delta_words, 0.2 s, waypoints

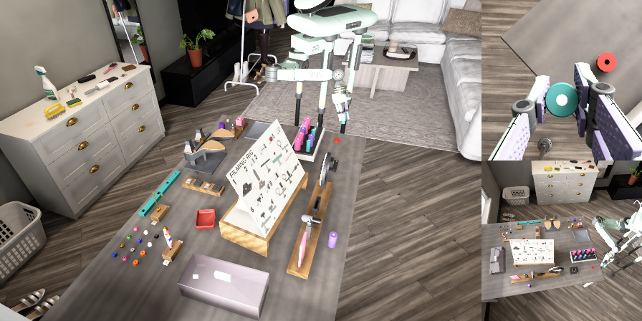R 549 941 1549, 19 88 -43, -92 0 -40, 23. Base. Camera 1063, -4 62 78, 100 6 0

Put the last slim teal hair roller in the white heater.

R left 59 up 18 away 11 cw 17 close 8 B500500500
